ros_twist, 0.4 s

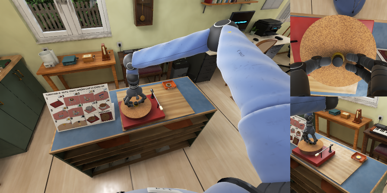R 727 -8 985, 0 0 -100, -17 98 -1, 37, tips 0 -31 158, 15 29 160, -15 29 160. Base. Head -7 46. Camera 139 -14 1673, 69 -8 -72, -12 -99 0

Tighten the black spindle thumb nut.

twist: {linear: {x: 0.000, y: 0.000, z: 0.000}, angular: {x: 0.01, y: 0.01, z: 1.86}}
gripper: {position: 0.038}
thumb: {thumb_x: 0.000, thumb_y: 0.000, thumb_z: 0.000}
index: {index_x: 0.000, index_y: 0.000, index_z: 0.000}
middle: {middle_x: 0.000, middle_y: 0.000, middle_z: 0.000}
cmd_vel: {linear: {x: 0.000, y: 0.000}, angular: {z: 0.000}}
head: {pan: 0.00, tilt: 0.00}
